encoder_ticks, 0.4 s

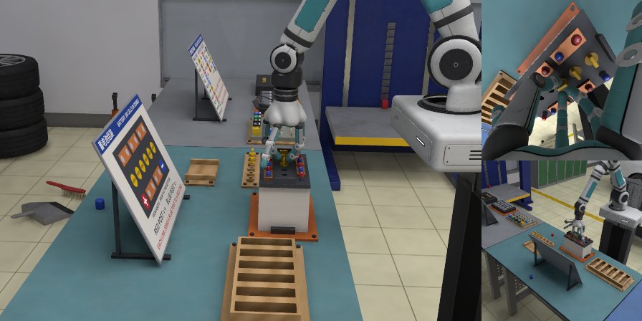R joints 22 21 131 0 28 171, 417 -145 164, -1 0 -100, -98 22 0, 16, tips 0 -13 146, 116 -38 126, 10 14 146, -9 15 146, -113 -37 129. Torso joints 774. Base. Camera 587 1311 684, -4 -94 -34, -100 4 1
2299,2287,3542,2044,2365,3990,16,0,-13,146,116,-38,126,10,14,146,-9,15,146,-113,-37,129,774,0,0,2048

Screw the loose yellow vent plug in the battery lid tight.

2298,2271,3543,2039,2378,3571,19,0,-17,146,113,-36,129,10,14,146,-11,15,147,-113,-36,129,774,0,0,2048
